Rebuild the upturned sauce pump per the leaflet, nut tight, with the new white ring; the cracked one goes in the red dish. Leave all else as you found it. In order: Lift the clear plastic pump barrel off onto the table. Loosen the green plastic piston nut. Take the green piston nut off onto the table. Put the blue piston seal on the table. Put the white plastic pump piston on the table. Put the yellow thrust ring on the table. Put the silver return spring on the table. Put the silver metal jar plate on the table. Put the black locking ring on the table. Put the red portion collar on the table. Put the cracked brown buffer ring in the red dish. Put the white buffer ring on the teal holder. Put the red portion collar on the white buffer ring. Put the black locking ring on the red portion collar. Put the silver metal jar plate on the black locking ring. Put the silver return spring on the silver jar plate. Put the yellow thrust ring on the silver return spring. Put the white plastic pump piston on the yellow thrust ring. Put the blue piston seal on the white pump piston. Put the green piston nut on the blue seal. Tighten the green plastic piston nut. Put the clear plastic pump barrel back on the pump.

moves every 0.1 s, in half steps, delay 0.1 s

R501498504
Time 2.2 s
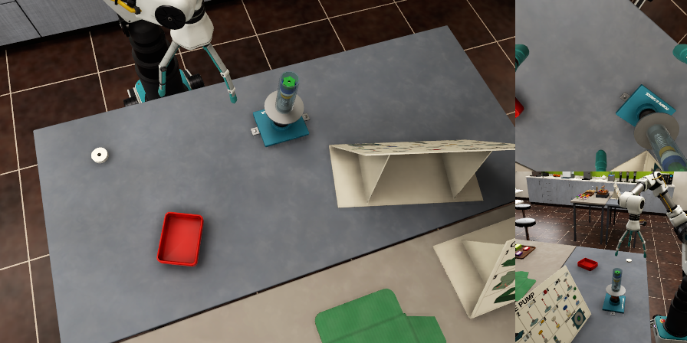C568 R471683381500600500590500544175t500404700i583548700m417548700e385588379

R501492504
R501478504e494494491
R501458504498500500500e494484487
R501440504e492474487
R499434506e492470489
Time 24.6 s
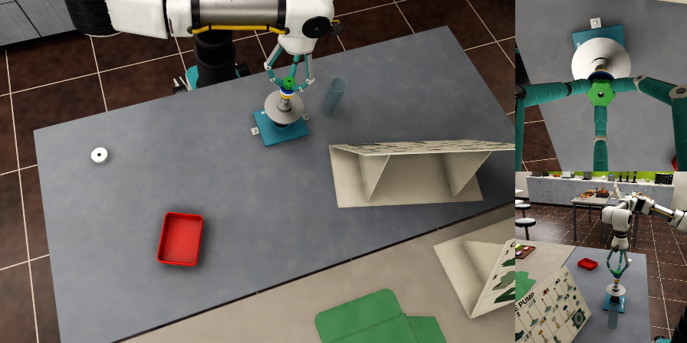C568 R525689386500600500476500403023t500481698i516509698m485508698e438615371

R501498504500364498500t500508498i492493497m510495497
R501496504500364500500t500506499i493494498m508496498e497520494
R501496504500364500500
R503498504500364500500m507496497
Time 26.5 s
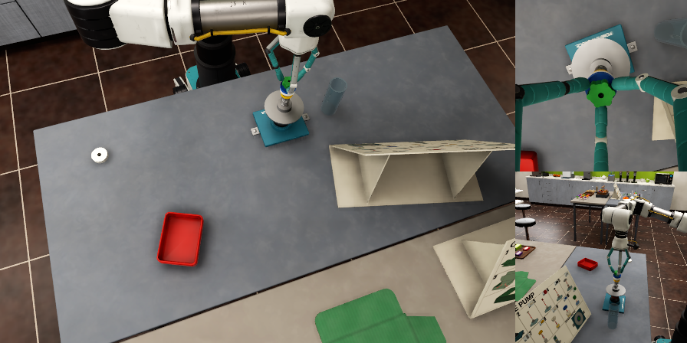C568 R525689386500600500576500434034t500476699i520511699m480511699e438620370

R500496502500636500500i504503501
R501498504500636500500m499501500
R503498504500636500500
R501498504500636500500e497480505
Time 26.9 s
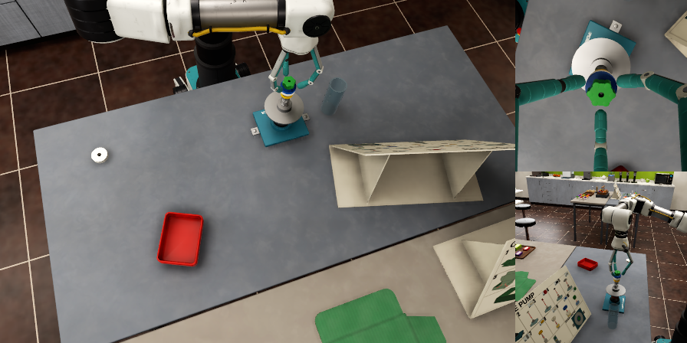C568 R525689386500600500515500401044t500472700i524514700m474514699e438618371

R500498502500636500500
R500496502500636500500
R500498502500638500500
R503498504500638500500e497478507
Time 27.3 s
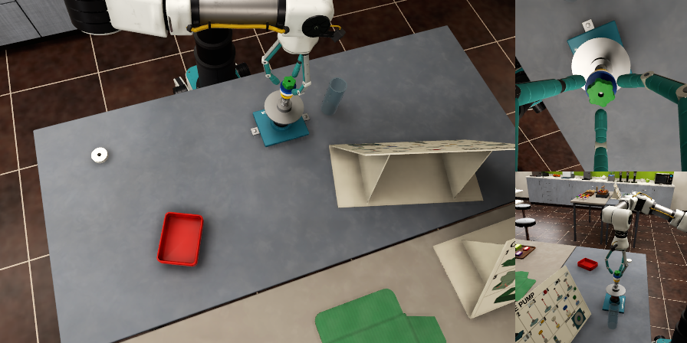C568 R525689386500600500439500421043t500472700i524514700m475514699e438614372

R503498504500636500500
R501496504500636500500
R501498504500636500500
R500498502500636500500e497474509
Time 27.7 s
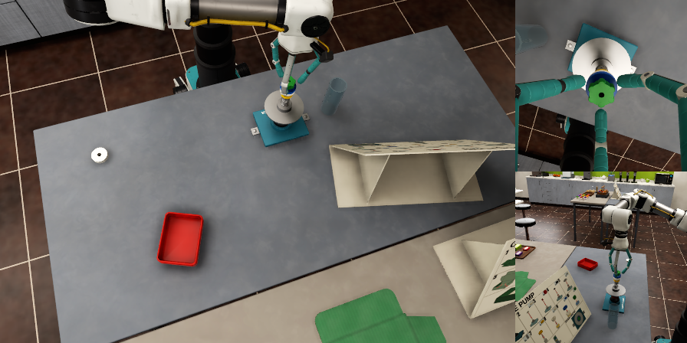C568 R525689386500600500401500490043t500472700i524514700m475514699e437610373

R501498504500636500500
R501498504500636500500
R501498504500638500500
R502498502500638500500e504470513
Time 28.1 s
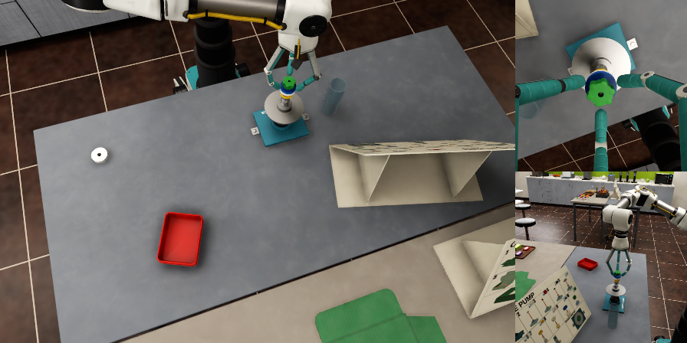C568 R525689386500600500424500565043t500472700i524514700m475514699e437605375

R502498502500636500500
R503498504500636500500
R500498502500636500500
R500498502500636500500e505466517
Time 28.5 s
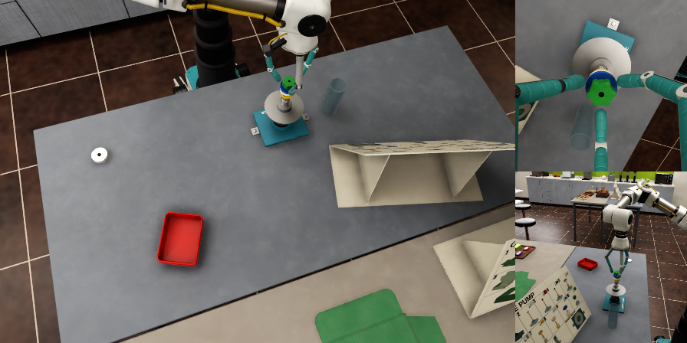C568 R525689386500600500495500600043t500472700i524514700m475514699e438600377

R500498502500636500500
R501496504500630500500t500503500i497498500m502499500
R501498504500594500500t500509500i492495500m507496500
R500498502500550500500t500512500i489494500m510494500
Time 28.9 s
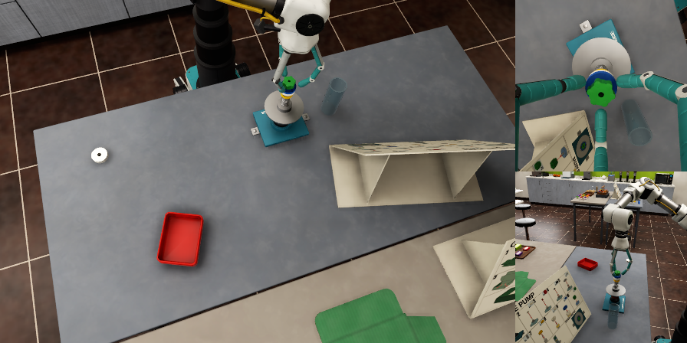C568 R525689386500600500567500574040t500474700i522513700m476514699e439594380

R500498502500518500500t500510500i495497500m510494500
R500498502500498500500t500501500m504498500
R501498504500456500500t500504499i494497498m503499499
R501498504500412500500t500508497i488493496m509495497
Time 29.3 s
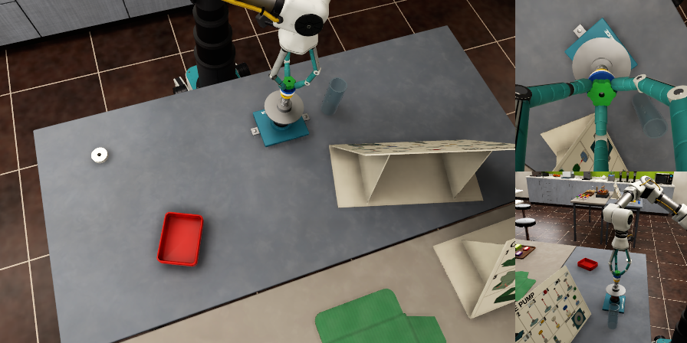C568 R525689386500600500575500566025t500482700i517510700m484509700e439592381

R501498504500380500500t500512496i486491495m513493495
R502498502500368500500e495536481
R503498504500364500500i488491495
R503498504498362500500t500510497
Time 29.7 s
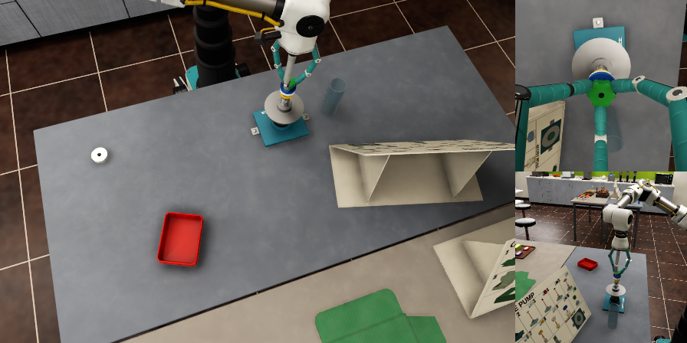C568 R525689386500600500517500599022t500483699i515509700m484509699e438597378

R501498504498362500500
R501498504498362500500
R501498504500362500500e494530487
R501498504500362500500
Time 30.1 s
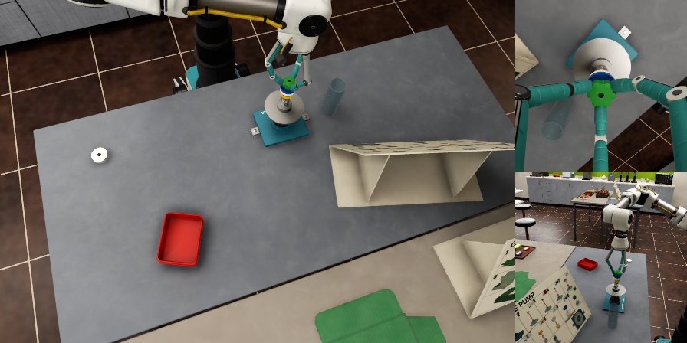C568 R525689386500600500440500580022t500483699i515509700m484509699e438603375

R501498504500362500500
R501498504498364500500
R501498504498364500500
R501498504500362500500e499522492
